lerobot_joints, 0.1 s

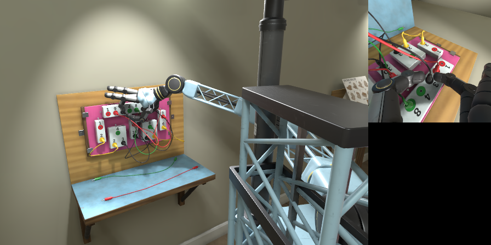R joints -74 83 107 81 -75 47 -32, -471 762 1057, -85 22 -48, -52 -23 82, 17, tips 0 -22 158, 30 125 157, 0 18 160, -30 125 157. Torso joints 335. Base. Camera -369 -365 1342, 15 95 -29, 99 -16 -1
{"j1.pos": -73.5, "j2.pos": 83.1, "j3.pos": 106.9, "j4.pos": 81.3, "j5.pos": -74.8, "j6.pos": 46.5, "j7.pos": -32.4, "grip.pos": 11, "thumb_x.pos": 0.0, "thumb_y.pos": -21.8, "thumb_z.pos": 157.6, "index_x.pos": 30.3, "index_y.pos": 124.6, "index_z.pos": 157.1, "middle_x.pos": 0.0, "middle_y.pos": 18.2, "middle_z.pos": 160.4, "ring_x.pos": -30.3, "ring_y.pos": 124.7, "ring_z.pos": 156.8, "t1.pos": 334.7, "forward.pos": 0.0, "left.pos": 0.0, "turn_left.pos": 0.0}

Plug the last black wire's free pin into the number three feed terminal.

{"j1.pos": -72.8, "j2.pos": 82.9, "j3.pos": 106.5, "j4.pos": 82.9, "j5.pos": -75.1, "j6.pos": 45.9, "j7.pos": -31.4, "grip.pos": 10, "thumb_x.pos": 0.0, "thumb_y.pos": -20.6, "thumb_z.pos": 157.6, "index_x.pos": 30.3, "index_y.pos": 125.1, "index_z.pos": 157.0, "middle_x.pos": 0.0, "middle_y.pos": 18.5, "middle_z.pos": 160.6, "ring_x.pos": -30.3, "ring_y.pos": 124.4, "ring_z.pos": 157.1, "t1.pos": 334.8, "forward.pos": 0.0, "left.pos": 0.0, "turn_left.pos": 0.0}
